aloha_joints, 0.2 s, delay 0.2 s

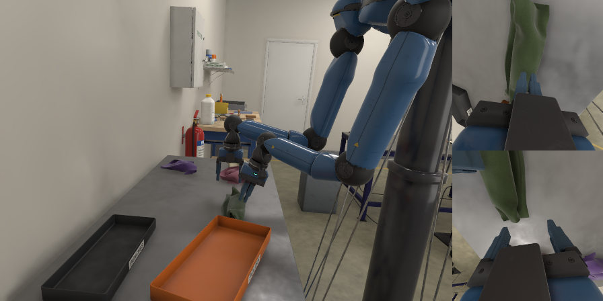R joints 1 5 98 0 -102 -89, 472 -218 72, 2 1 -100, 100 -2 2, 80. L joints -49 7 90 -14 -85 -43, 411 -88 47, 31 0 -95, -95 3 -31, 8. Torso joints 800. Base. Camera 442 892 469, 4 -97 -24, -100 -6 5
[-0.860, 0.123, 1.565, -0.239, -1.481, -0.743, 0.09, 0.009, 0.092, 1.718, 0.006, -1.789, -1.554, 0.85, 0.800, 0.000, 0.000, 0.000]

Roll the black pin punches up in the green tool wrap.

[-0.858, 0.127, 1.539, -0.238, -1.457, -0.740, 0.10, 0.009, 0.104, 1.701, 0.006, -1.797, -1.554, 0.85, 0.800, 0.000, 0.000, 0.000]
